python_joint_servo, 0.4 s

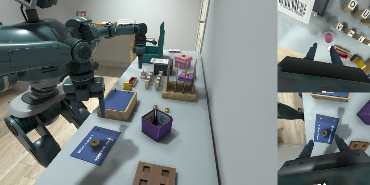R joints 115 40 -105 122 -74 81 -42, 358 -123 128, 1 1 -100, 86 51 1, 70. L joints 114 108 -107 128 88 -100 45, 263 440 78, -1 0 -100, 41 -91 0, 44. Torso joints 301. Base. Camera 706 -450 470, -39 77 -51, 89 45 -2
right.servo_j([2.001, 0.692, -1.834, 2.134, -1.286, 1.408, -0.725])
right.gripper.move(0.070)
left.servo_j([1.996, 1.886, -1.874, 2.242, 1.539, -1.739, 0.794])
left.gripper.move(0.044)
torso.move(0.301)
base.move(0.000, 0.000, 0.000)

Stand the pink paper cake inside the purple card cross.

right.servo_j([2.001, 0.692, -1.835, 2.133, -1.285, 1.408, -0.727])
left.servo_j([1.993, 1.858, -1.876, 2.225, 1.544, -1.728, 0.803])
